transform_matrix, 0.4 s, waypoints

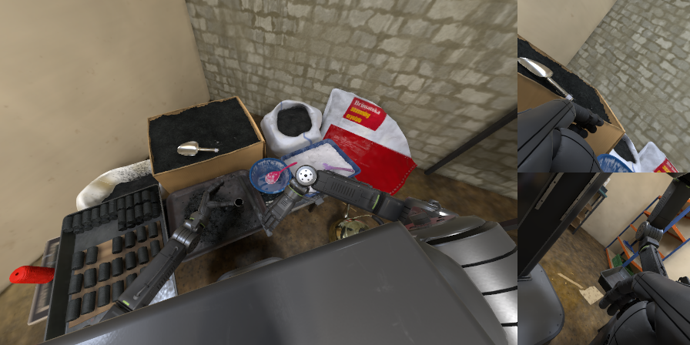R 281 -134 182, -10 25 -96, -46 85 27, 53, tips 13 7 105, 18 72 106, 3 72 105, -10 73 102, -23 75 91. L 434 10 208, 18 -98 -11, -98 -18 -6, 81, tips 13 10 103, 18 -89 104, 3 -90 105, -11 -90 102, -24 -88 86. Base. Camera 119 -21 791, 53 -16 -84, -29 -96 0
right matrix: -0.885 -0.455 -0.102 0.281 -0.466 0.849 0.249 -0.134 -0.026 0.268 -0.963 0.182; gripper: 0.053; thumb: 0.013 0.007 0.105; index: 0.018 0.072 0.106; middle: 0.003 0.072 0.105; ring: -0.010 0.073 0.102; little: -0.023 0.075 0.091
left matrix: -0.038 -0.983 0.182 0.434 -0.121 -0.176 -0.977 0.010 0.992 -0.059 -0.112 0.208; gripper: 0.081; thumb: 0.013 0.010 0.103; index: 0.018 -0.089 0.104; middle: 0.003 -0.090 0.105; ring: -0.011 -0.090 0.102; little: -0.024 -0.088 0.086
base: 0.000 0.000 0.000

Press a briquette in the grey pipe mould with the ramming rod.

right matrix: -0.885 -0.455 -0.102 0.281 -0.466 0.849 0.248 -0.134 -0.026 0.267 -0.963 0.083; thumb: 0.013 0.006 0.105; ring: -0.010 0.072 0.102; little: -0.023 0.075 0.092
left matrix: -0.038 -0.983 0.182 0.434 -0.121 -0.176 -0.977 0.010 0.992 -0.059 -0.112 0.109
